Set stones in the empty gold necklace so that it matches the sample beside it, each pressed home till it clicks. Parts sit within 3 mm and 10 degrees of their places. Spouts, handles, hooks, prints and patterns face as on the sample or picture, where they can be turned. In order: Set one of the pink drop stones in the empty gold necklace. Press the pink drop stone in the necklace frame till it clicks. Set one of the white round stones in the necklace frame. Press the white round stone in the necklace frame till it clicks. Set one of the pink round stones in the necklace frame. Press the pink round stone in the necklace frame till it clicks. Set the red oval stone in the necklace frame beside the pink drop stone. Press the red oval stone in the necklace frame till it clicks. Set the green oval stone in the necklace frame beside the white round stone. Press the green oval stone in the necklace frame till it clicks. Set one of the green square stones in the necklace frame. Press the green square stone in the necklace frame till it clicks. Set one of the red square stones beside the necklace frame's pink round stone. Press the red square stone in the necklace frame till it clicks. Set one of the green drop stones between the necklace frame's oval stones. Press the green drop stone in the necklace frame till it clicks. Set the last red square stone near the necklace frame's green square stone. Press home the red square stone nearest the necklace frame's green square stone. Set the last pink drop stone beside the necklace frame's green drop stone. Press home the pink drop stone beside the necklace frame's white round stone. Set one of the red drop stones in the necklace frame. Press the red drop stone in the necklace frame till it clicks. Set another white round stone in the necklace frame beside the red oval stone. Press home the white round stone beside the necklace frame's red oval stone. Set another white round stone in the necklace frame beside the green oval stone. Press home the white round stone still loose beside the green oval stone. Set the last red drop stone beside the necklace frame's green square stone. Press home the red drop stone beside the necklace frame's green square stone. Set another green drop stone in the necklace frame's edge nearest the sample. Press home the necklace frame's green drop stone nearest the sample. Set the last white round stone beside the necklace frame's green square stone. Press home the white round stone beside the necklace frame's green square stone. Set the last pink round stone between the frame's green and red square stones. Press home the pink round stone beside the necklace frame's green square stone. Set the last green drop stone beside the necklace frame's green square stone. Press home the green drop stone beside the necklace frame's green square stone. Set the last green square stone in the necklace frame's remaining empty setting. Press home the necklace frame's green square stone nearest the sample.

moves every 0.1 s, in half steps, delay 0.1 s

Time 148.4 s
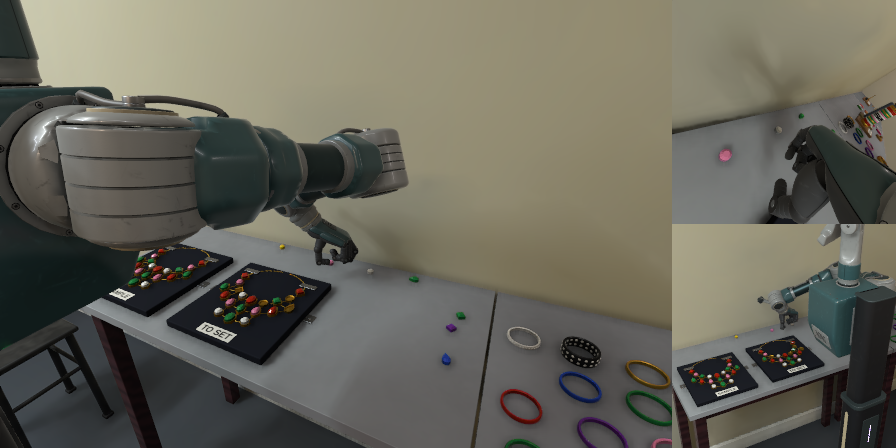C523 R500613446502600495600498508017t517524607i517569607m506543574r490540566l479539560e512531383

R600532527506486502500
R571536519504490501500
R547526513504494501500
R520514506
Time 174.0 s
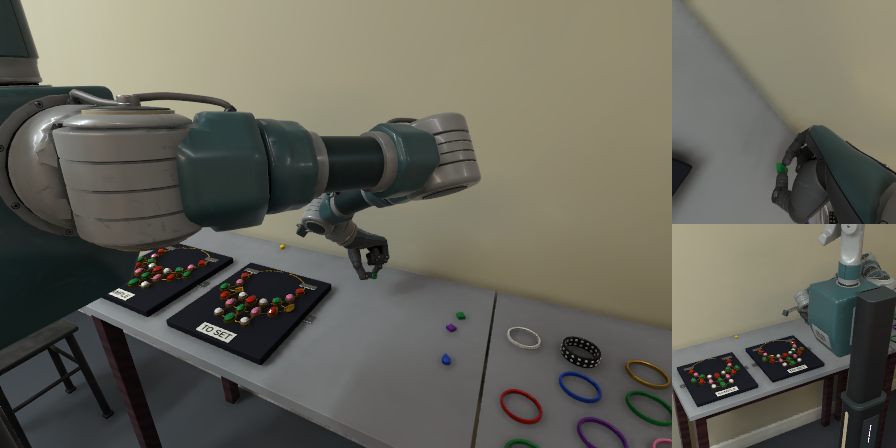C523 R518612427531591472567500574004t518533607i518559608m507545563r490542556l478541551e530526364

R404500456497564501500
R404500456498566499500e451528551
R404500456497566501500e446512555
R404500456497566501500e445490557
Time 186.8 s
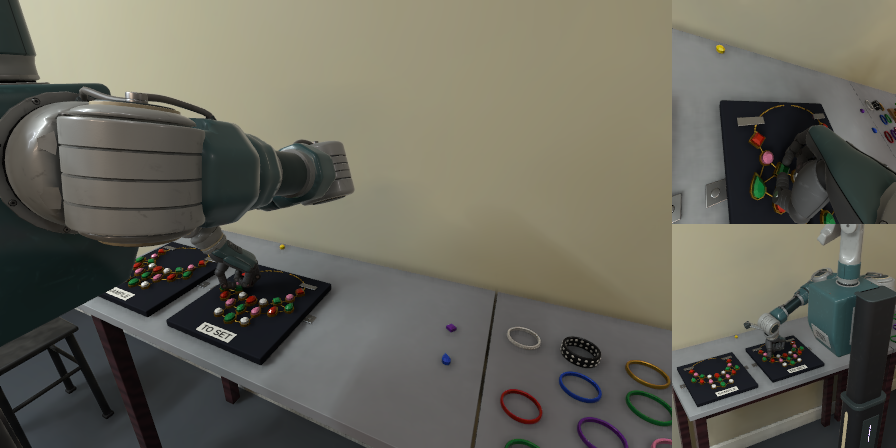C523 R438617426487599494594514530004t517533607i518559608m507545563r490543556l478542551e492538394

R498500499t501500500i500499500
Rt500499500i500501500
Rt500498500i500502500
R498500499t500497500i500503500
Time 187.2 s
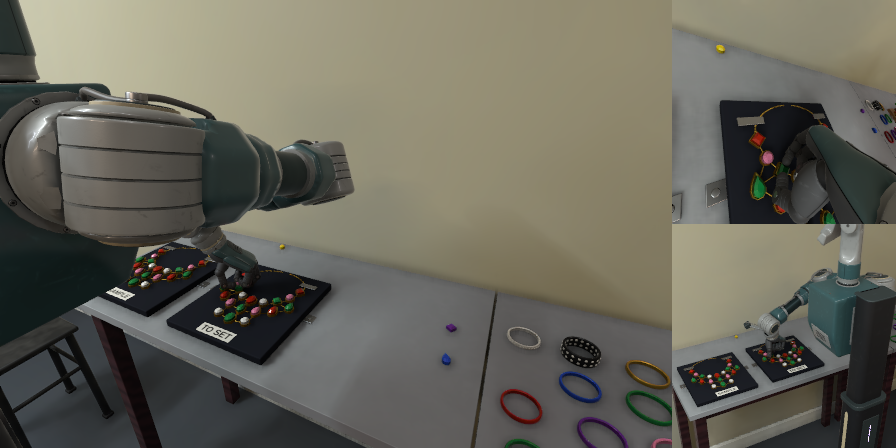C523 R438617426487599494594514530005t517533606i518559609m507545563r490543556l478542551e492538394

R498500499501502498500t500494500i499507500m500499503r500498502l500499502
R497492498502502497500t500494501i499508499m500499506r500499504l501498503
R498486499503500492500t500496500m500500507r500498507l501498505
R504482501506498485500m500500506l500499503e487502505
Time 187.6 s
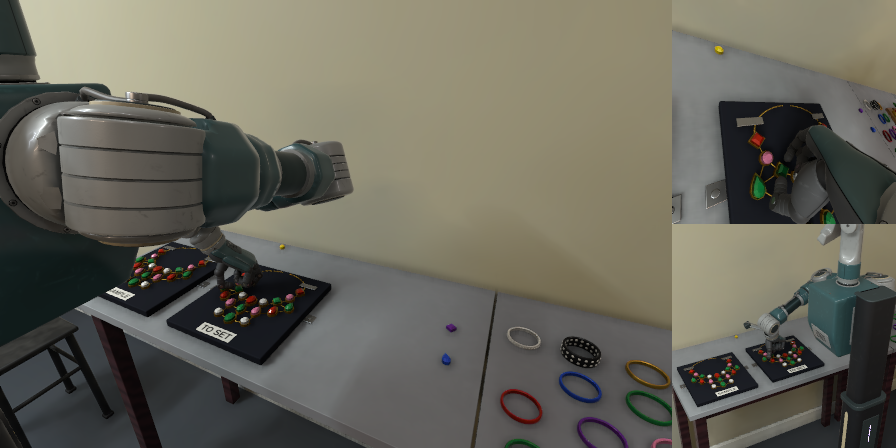C523 R438617426488599495595512530014t517526607i517567608m507544567r490542559l478540553e491538394

R511488502507500478500m500500505r500500504e484516502
R518494505507500476500m500499504r500500502l500500502e488528497
R522500507507500476500i500499500r500500502e489530495
R517508504e495528494
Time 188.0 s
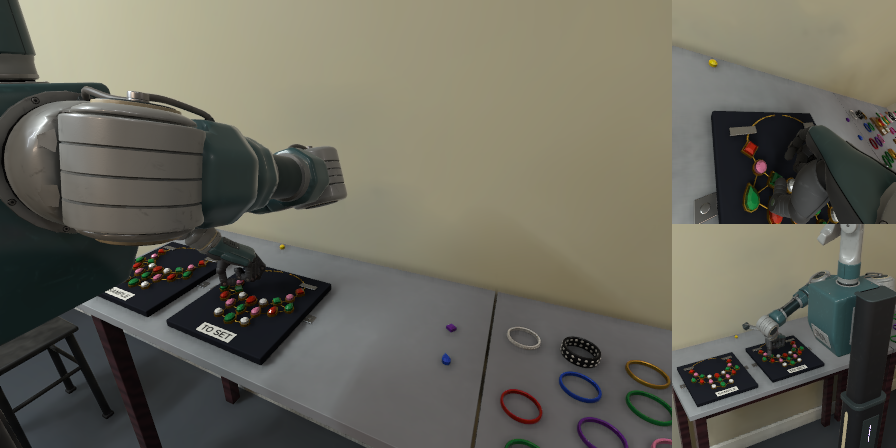C523 R441614427503600500595497531016t517526606i517569608m507544573r490541564l478539557e489540395

R507510500r500499501l501500502e497524493
R501514498501500498500r500499501e501524491
R498516499e498524492
R498520499l500500501
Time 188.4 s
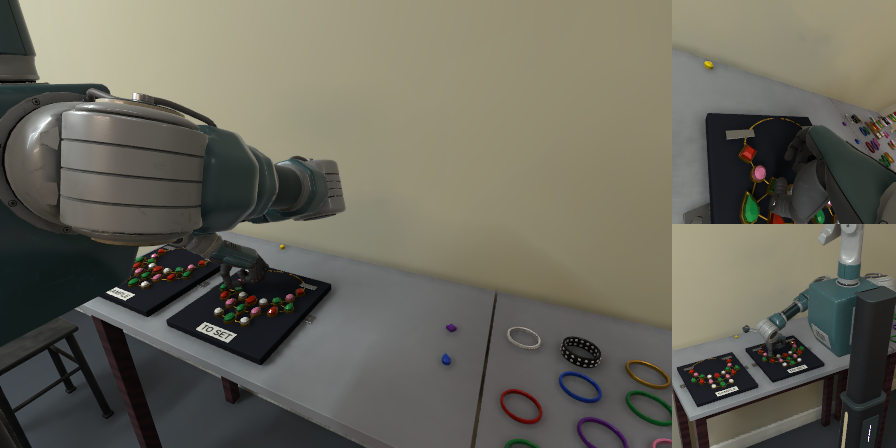C523 R443616428507600501595492531014t517526605i517568608m507543574r490540566l479539559e488545393

R501522498
hold
R504518498t502498504
Rt502497505
Rt502496506
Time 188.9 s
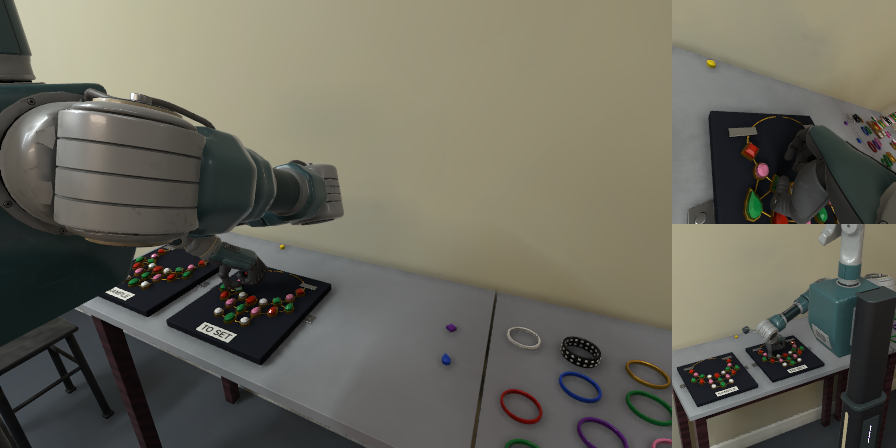C523 R442617428507600502595493531013t516528603i517568608m507543574r490540566l479539560e488547392

R506514499t502492506i500503500
R504496498t502485506i499509500
R504474498498502499500t501478510i498514506
R502452494498500506500t498471512i498514510
R502434489498500511500t498483508i499509509e533464498
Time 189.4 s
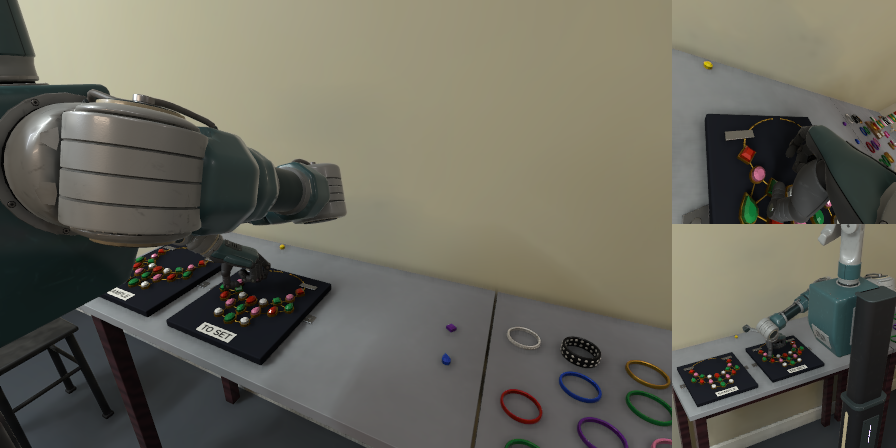C523 R443615428507600501595494530029t517516610i516576609m507543574r490540566l479539560e489546392

R506426480498500511500t497499503e535442502
R511422473t498508500e528418509
R515420464t500508500e525396510
R516422458e520386506
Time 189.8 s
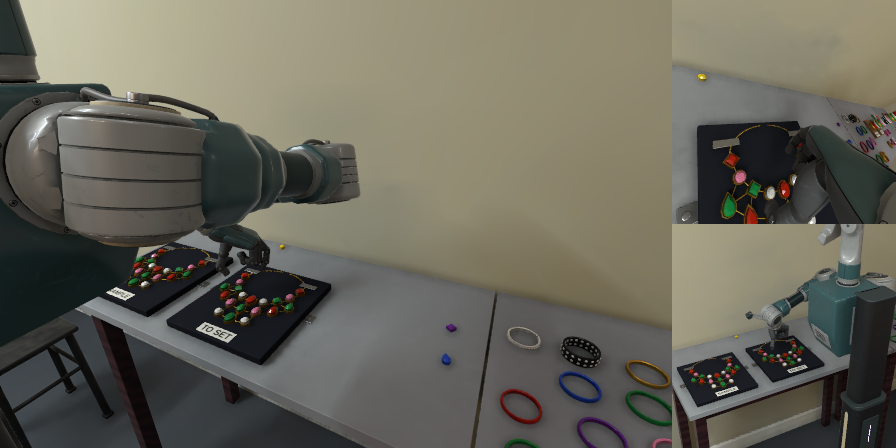C523 R445601425500600500595500530045t514504617i515585618m507543574r490540566l479539560e496535393

R515436460e516400501
R512454467498500499500
R508476481e508458496
R502490494
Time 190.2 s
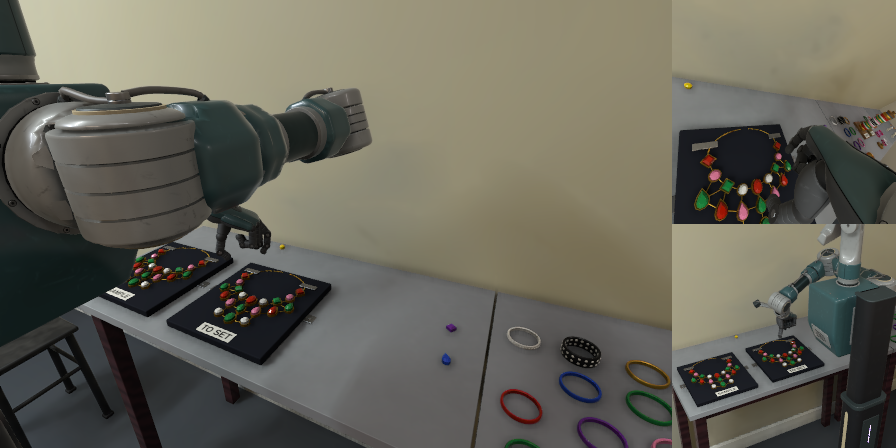C523 R448588417501600500595500530041t515508618i515585618m507543574r490540566l479539560e499516393

hold
hold
hold
hold
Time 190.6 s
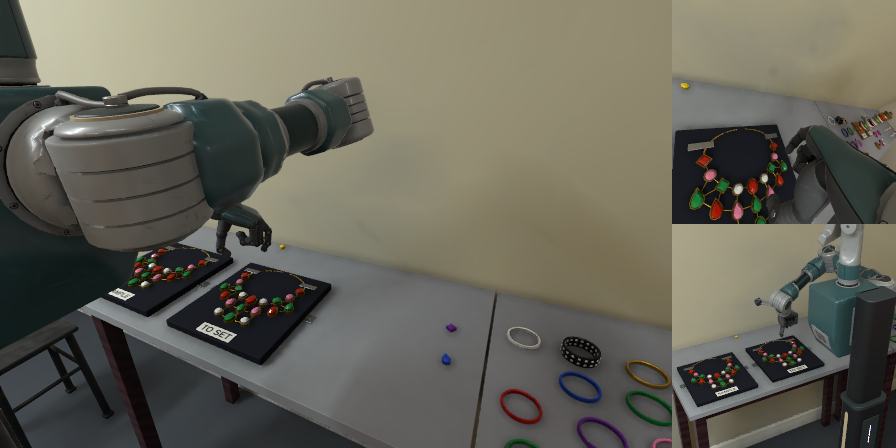C523 R449586417501600499595500530041t515508618i515585618m507543574r490540566l479539560e499513393

hold
R496502499
hold
hold
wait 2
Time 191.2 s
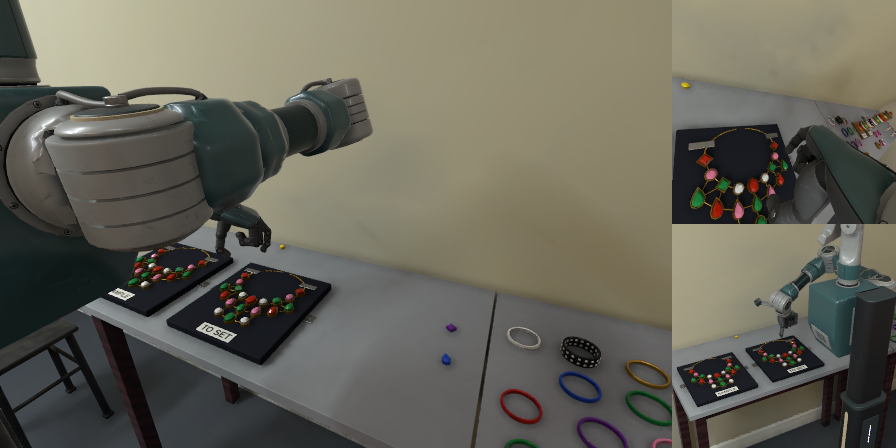C523 R448587417501600499595500530041t515508618i515585618m507543574r490540566l479539560e499514393

hold
hold
hold
hold
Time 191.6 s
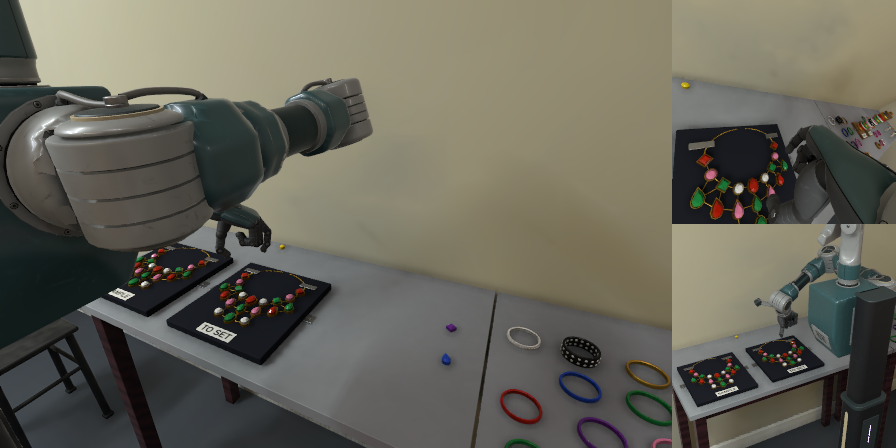C523 R448587417501600499595500530041t515508618i515585618m507543574r490540566l479539560e499514393

hold
hold
hold
hold
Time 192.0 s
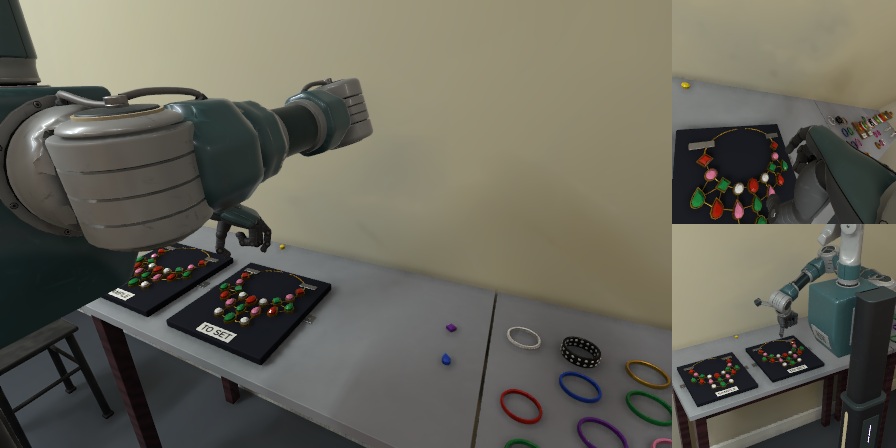C523 R448587417501600499595500530041t515508618i515585618m507543574r490540566l479539560e499514393

done
